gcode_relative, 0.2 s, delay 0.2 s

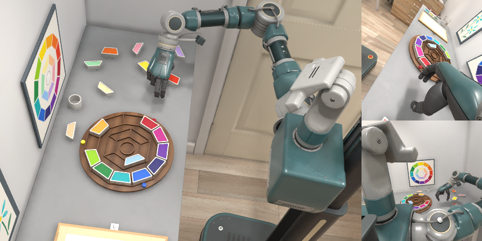R 478 -261 71, -1 1 -100, 7 100 1, 55, tips 15 11 124, 24 81 125, 7 81 126, -10 40 66, -21 39 60. Base. Camera 359 693 1181, 2 -60 -80, -98 -19 11

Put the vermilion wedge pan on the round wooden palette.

G91 G1 X-3.3 Y-26.9 Z-7.3 A0.0 B0.1 C-4.2 S55.6
